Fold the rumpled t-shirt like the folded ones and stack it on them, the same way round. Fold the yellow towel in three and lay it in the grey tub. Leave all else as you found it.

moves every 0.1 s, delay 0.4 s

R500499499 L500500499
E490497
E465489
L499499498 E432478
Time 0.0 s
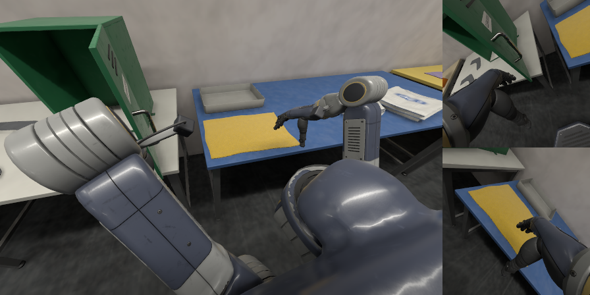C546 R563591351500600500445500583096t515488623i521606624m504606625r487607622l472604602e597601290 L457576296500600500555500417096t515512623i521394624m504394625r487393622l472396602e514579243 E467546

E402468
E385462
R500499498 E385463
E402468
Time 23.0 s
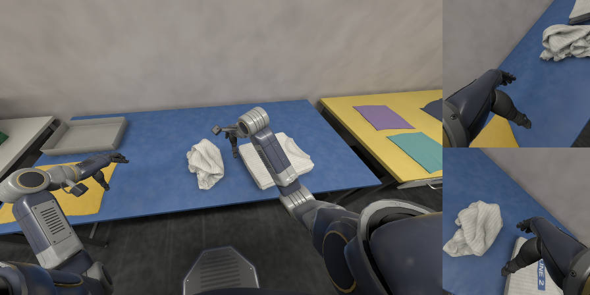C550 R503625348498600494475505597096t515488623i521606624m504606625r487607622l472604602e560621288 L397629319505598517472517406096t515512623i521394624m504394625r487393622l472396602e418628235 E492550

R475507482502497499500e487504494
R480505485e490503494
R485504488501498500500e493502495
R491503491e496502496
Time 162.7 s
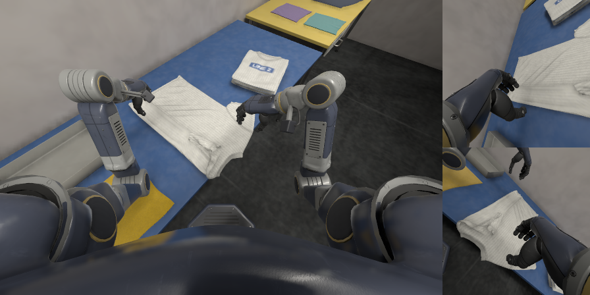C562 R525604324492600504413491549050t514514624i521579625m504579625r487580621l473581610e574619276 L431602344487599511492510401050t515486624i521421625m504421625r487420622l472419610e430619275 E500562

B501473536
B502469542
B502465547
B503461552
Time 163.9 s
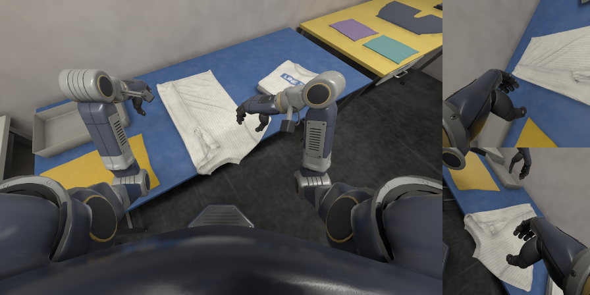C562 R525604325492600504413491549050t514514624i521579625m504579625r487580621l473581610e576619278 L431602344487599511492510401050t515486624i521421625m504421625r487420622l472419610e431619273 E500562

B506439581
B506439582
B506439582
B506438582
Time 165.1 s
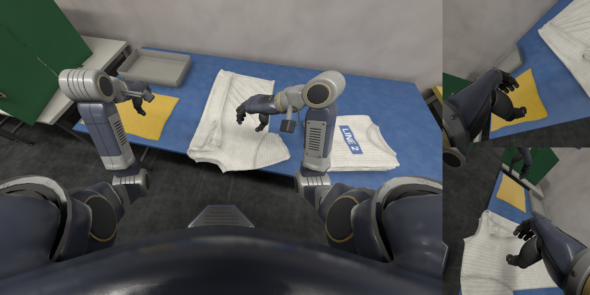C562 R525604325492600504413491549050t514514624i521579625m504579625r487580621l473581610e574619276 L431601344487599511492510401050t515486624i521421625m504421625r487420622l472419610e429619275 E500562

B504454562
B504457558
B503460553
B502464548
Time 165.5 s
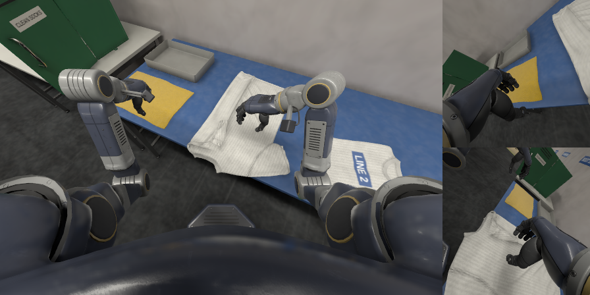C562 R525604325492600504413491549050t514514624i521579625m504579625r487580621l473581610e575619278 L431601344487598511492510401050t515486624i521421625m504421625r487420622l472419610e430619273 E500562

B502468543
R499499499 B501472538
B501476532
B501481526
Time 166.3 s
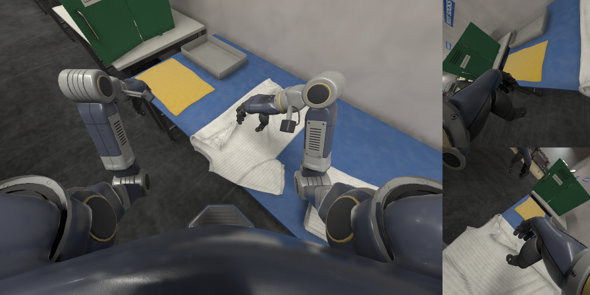C562 R525604325492600504413491549050t514514624i521579625m504579625r487580621l473581610e574619277 L431601344487598511492510401050t515486624i521421625m504421625r487420622l472419610e429619274 E500562

hold
hold
R511501504501502499500 L512501492499506500500
R523502508501504498500 L526503486498512499500
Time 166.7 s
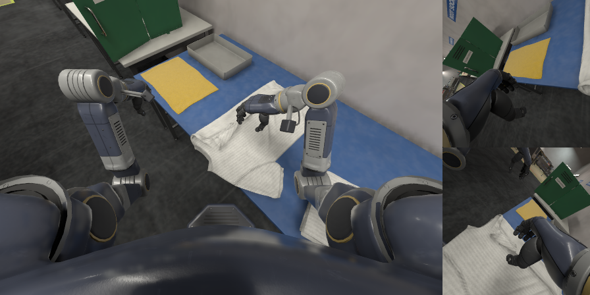C562 R525604325492600504413491549050t514514624i521579625m504579625r487580621l473581610e574619276 L431601344487598511492510401050t515486624i521421625m504421625r487420622l472419610e429619275 E500562

R527503509501505498500 L531504484498514499500
R527503510502505497500 L531504484498514499500
R526503510502505497500 L530504484498514499500
R525502510501506497500 L529503484498514499500
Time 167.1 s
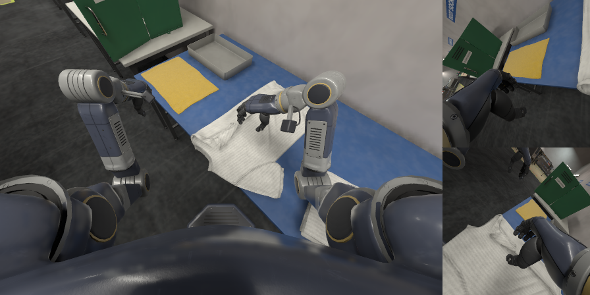C562 R529604326493600505414491551050t514514624i521579625m504579625r487580621l473581610e576619275 L435602342488599511485509401050t515486624i521421625m504421625r487420622l472419610e431620274 E500562

R525502510501506497500 L529504484497514499500
R526503510502505497500 L529504484497514499500
R526503510502505498500 L529504484498514499500
R525503510502505498500 L529504484498514499500
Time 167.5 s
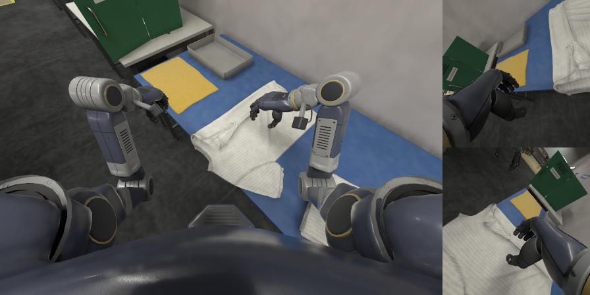C562 R540606331497600508418493557050t514514624i521579625m504579625r487580621l473581610e578619274 L448604335491599510464506407050t515486624i521421625m504421625r487420622l472419610e433622272 E500562

R525502510502505497500 L529504484498514499500
R525502510502505497500 L529504484498514499500
R525503510501505497500 L529504484498514499500
R525503509501505497500 L529503484497514499500
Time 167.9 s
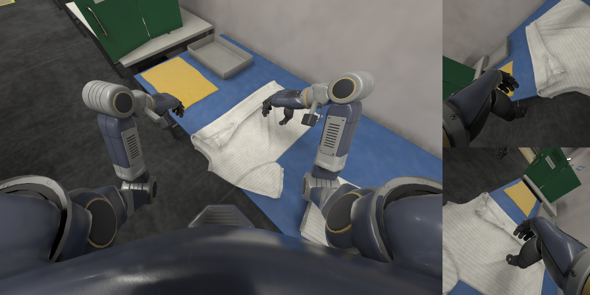C562 R552607336502599510423495564050t514514624i521579625m504579625r487580621l473581610e580618272 L461606328494600508445503417050t515486624i521421625m504421625r487420622l472419610e436623271 E500562

R526502510502505497500 L529503484497514499500
R525502510502505497500 L529504485498514499500
R525503510502505497500 L529504485498514499500
R525503510502506497500 L529504484498514499500
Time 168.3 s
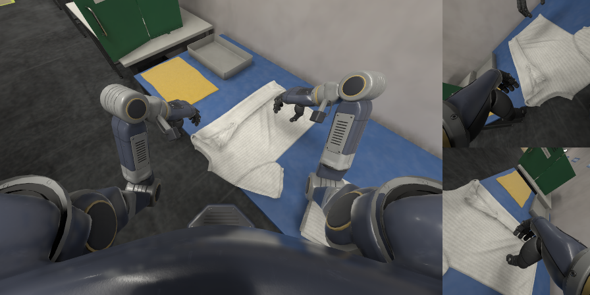C562 R565609342507599512429497570050t514514624i521579625m504579625r487580621l473581610e583617272 L476608321497600505426501432050t515486624i521421625m504421625r487420622l472419610e439623271 E500562

R525502510502506497500 L528504484498514498500
R525503510501505498500 L529505484498513498500
R525506511501502498500 L531507483498512499500
R525509513502501498500 L534509482499512500500
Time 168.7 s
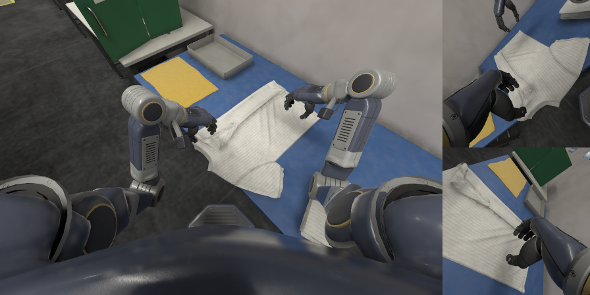C562 R577611347512598514435498576050t514514624i521579625m504579625r487580621l473581610e585616272 L490610314498600502413500450050t515486624i521421625m504421625r487420622l472419610e441623272 E500562

R526510515 L535511481500511500500
R526510515e510493502 L535511481501511499500
R525510514501500499500 L535510481500511499500
R525510514502500498500 L535510481500511499500
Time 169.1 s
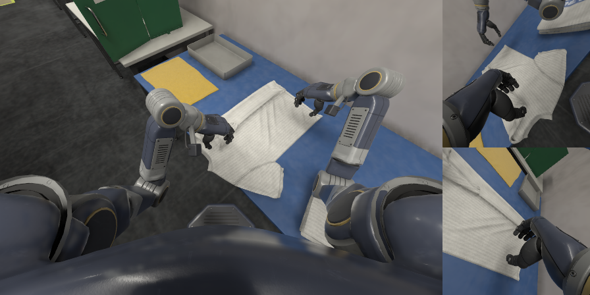C562 R589614353516598515438498579050t514514624i521579625m504579625r487580621l473581610e587615272 L504613307499600500405499468050t515486624i521421625m504421625r487420622l472419610e445623272 E500562

R525510515 L535510482500511499500
R525509515502501499500 L534510482500511499500
R525510515 L534511481500511499500
R525510514501500499500 L535511481500511499500
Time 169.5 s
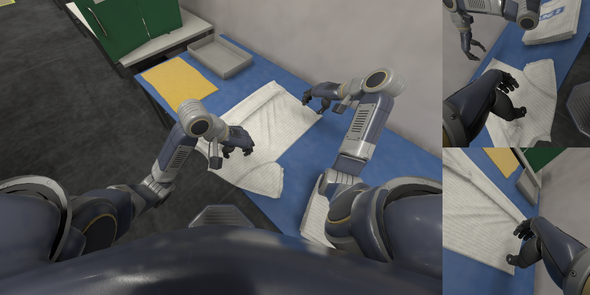C562 R599618359517597515438498579050t514514624i521579625m504579625r487580621l473581610e591612274 L518618300500600500402500483050t515486624i521421625m504421625r487420622l472419610e449623273 E500562

R525509514501500498500 L535510481501511499500
R525510514502501498500 L534510482501511499500
R525510514 L534510482500511500500
R523508513501500499500 L532509483500510500500
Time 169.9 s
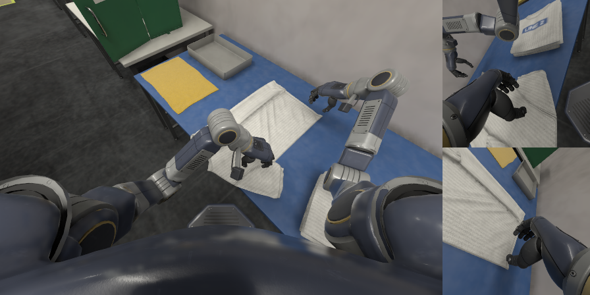C562 R612624367518597517439497579050t514514624i521579625m504579625r487580621l473581610e594607277 L537624291500600499400500502050t515486624i521421625m504421625r487420622l472419610e455621276 E500562

R513504508501500499500 L519505489500506499500
R503501502 L505501496
hold
L498499499
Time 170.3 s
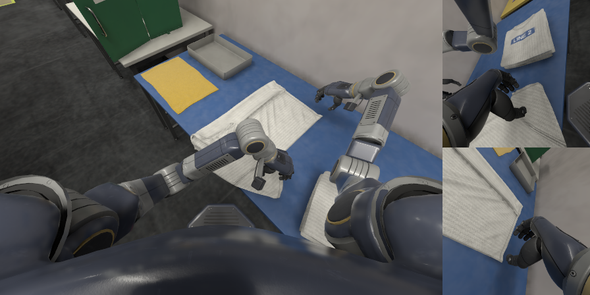C562 R624628374519596518439497579050t514514624i521579625m504579625r487580621l473581610e598601282 L552628284499600500402499519050t515486624i521421625m504421625r487420622l472419610e463617280 E500562

hold
hold
hold
R498499499
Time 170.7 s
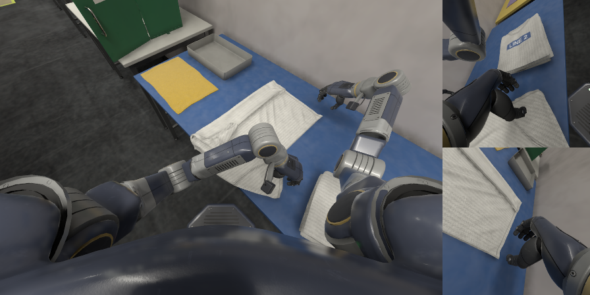C562 R625629375520596519439497579050t514514624i521579625m504579625r487580621l473581610e598600282 L554629283500600500402500521050t515486624i521421625m504421625r487420622l472419610e464617280 E500562

hold
hold
hold
R499501499 L499502499e499501503
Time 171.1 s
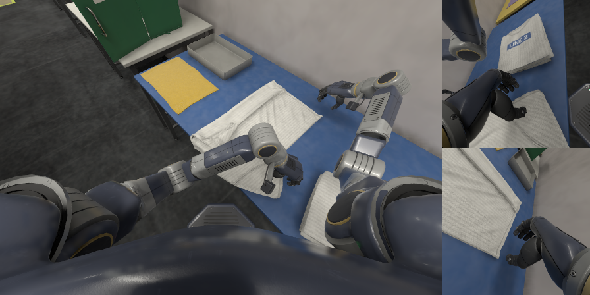C562 R625629375520596519439497579050t514514624i521579625m504579625r487580621l473581610e598600282 L554629283500600500402500520050t515486624i521421625m504421625r487420622l472419610e464617280 E500562

R499508499e501508500 L499509499e499507504
R499515499e501515500 L499516499e500516502
R499519499e501519500 L499520500e500520501
R499518499e501519501 L499518500e501519501
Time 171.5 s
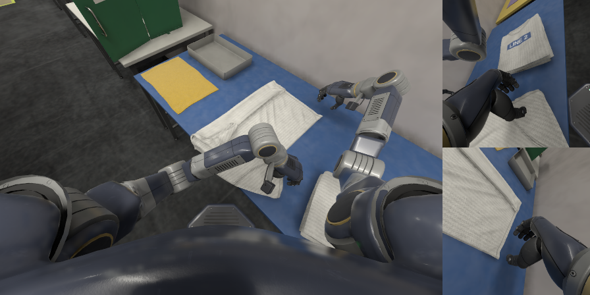C562 R624629375520596519439497579050t514514624i521579625m504579625r487580621l473581610e598600282 L554629283500600500402500520050t515486624i521421625m504421625r487420622l472419610e463617281 E500562

R499512499e500513501 L499512499e501514501
hold
hold
hold
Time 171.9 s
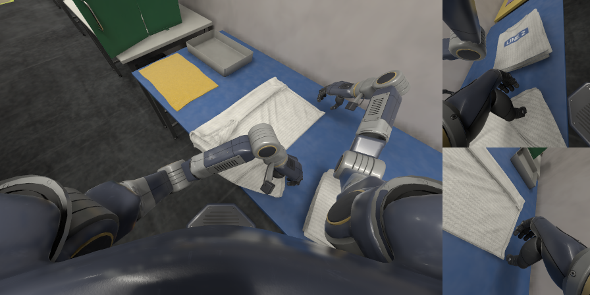C562 R624629375520596519439497579050t514514624i521579625m504579625r487580621l473581610e598599282 L554629283500600500402500520050t515486624i521421625m504421625r487420622l472419610e463616281 E500562

hold
hold
R502507498 L502508497500503500500
R504515497499499500500 L506516494500505500500
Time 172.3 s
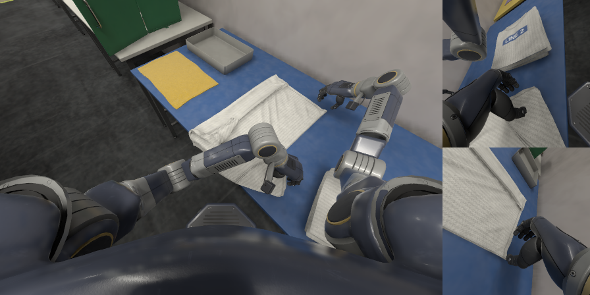C562 R624629375520596519439497579050t514514624i521579625m504579625r487580621l473581610e598600282 L554629283500600500402500520050t515486624i521421625m504421625r487420622l472419610e463617281 E500562

R504518496499499501500 L507519492500505500500
R504517497499499501500 L507519492500505500500
R505518497 L507519492500505499500
R504517497499500501500 L506518493500505499500
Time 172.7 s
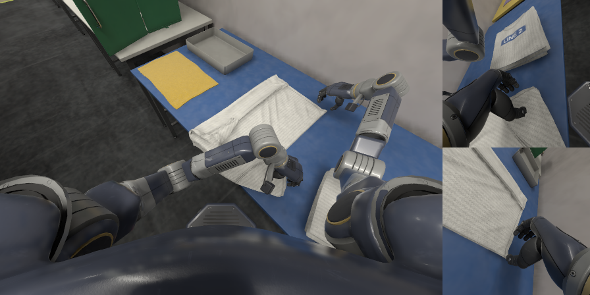C562 R626633375520596518439498579050t514514624i521579625m504579625r487580621l473581610e598600282 L555632282500600500403500524050t515486624i521421625m504421625r487420622l472419610e464617280 E500562

R502513498 L503514495
R500508499 L501509498
R499506499 L499507499
R499505499 L498507499
